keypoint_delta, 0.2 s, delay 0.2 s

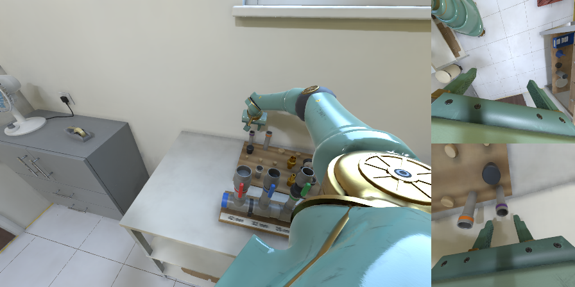R 197 503 731, 15 88 44, -95 1 31, 44. L -522 112 -386, 0 100 0, -70 0 -72, 110. Base. Head -46 40. Camera 642, 0 64 77, 100 0 0

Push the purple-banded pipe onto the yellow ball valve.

R499526502502500500502500501 L500500500 B500500500
